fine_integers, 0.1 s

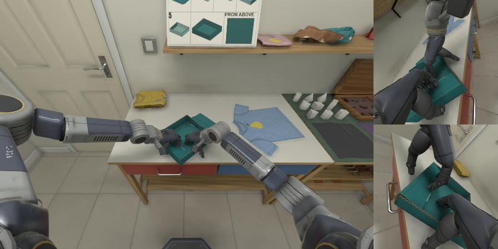R 545 -38 819, -2 -2 -100, 73 68 -3, 96, tips 15 -13 123, 21 106 124, 4 106 125, -13 107 122, -28 104 102. L 521 70 858, 3 -3 -100, -67 74 -4, 49, tips 15 -15 124, 21 -78 125, 4 -81 126, -12 -78 121, -27 -81 109. Base. Head 0 46. Camera 111 0 1445, 70 0 -72, 0 -100 0
54527,-3820,81852,-12584,-28728,428,9600,1457,-1261,12284,2094,10586,12415,414,10601,12517,-1258,10730,12191,-2760,10400,10240,52087,6999,85824,-11301,29128,-527,4902,1523,-1544,12427,2116,-7803,12483,364,-8088,12622,-1239,-7849,12133,-2709,-8068,10949,0,0,0,-13,7995

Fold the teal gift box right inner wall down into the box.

54122,-4045,80671,-12450,-28452,1144,9600,1461,-1272,12326,2087,10585,12427,424,9924,12681,-1251,10726,12195,-2771,10491,10218,52278,7017,86503,-11289,29122,-509,4885,1533,-1503,12446,2120,-7782,12481,366,-7928,12673,-1235,-7790,12135,-2705,-8005,10945,-2,4,1,-8,7970
